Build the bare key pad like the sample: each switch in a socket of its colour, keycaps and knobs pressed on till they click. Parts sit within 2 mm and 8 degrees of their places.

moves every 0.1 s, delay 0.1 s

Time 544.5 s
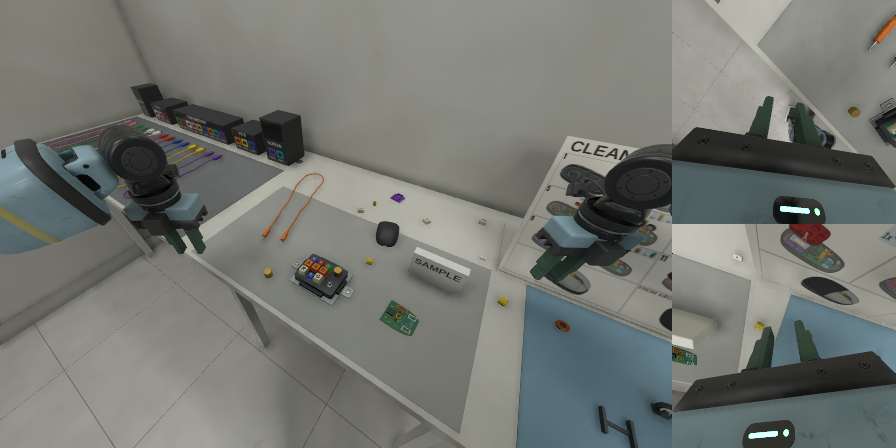C543 R604598317499600499600501499030e641551250 L426598332500600499600500501030e380554271 E500543

hold
R500500500500500500500
R499500500
hold
hold
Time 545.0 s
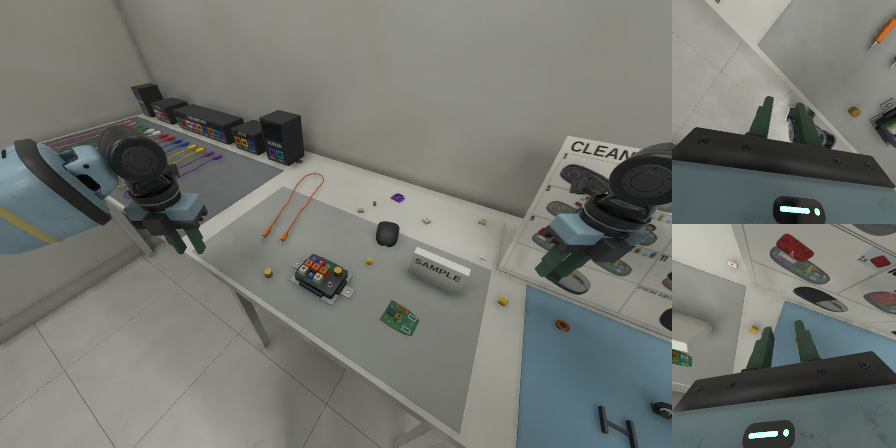C543 R606598318499600500600501501030e641551250 L426598332500600499600500501030e380554271 E500543

B500499500
B499497499
B497494499
B495491498
B493488497
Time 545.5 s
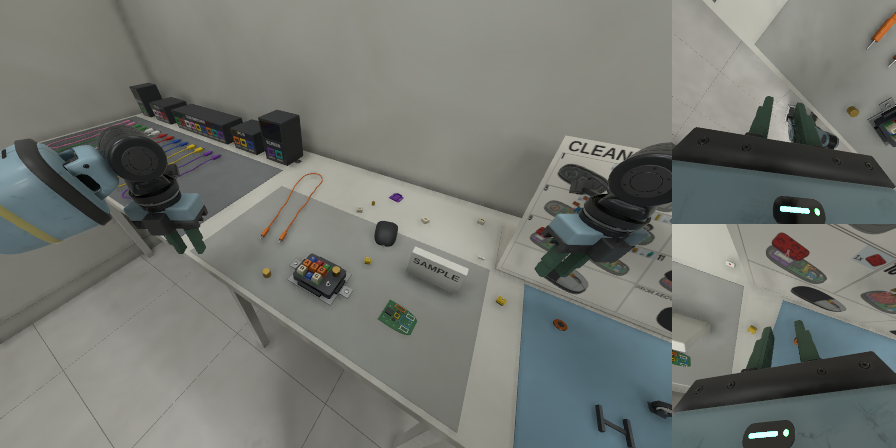C543 R606598318499600500600501501030e642551249 L426598332500600499600500501030e381554271 E500543

B492486496
B491483496
B490480496
B488477495
